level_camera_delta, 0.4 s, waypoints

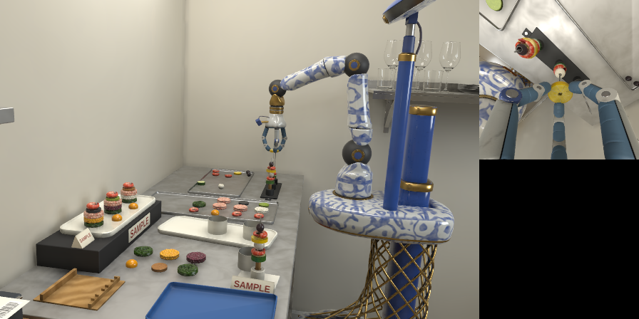R 161 309 1815, 0 100 0, -5 0 100, 32, tips 0 -23 147, 22 13 147, -21 12 147. Base. Camera 498, 1 20 98, 100 -4 0

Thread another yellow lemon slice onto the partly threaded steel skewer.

R500553500500500500485t500505498i494496497m507496497 B500500500
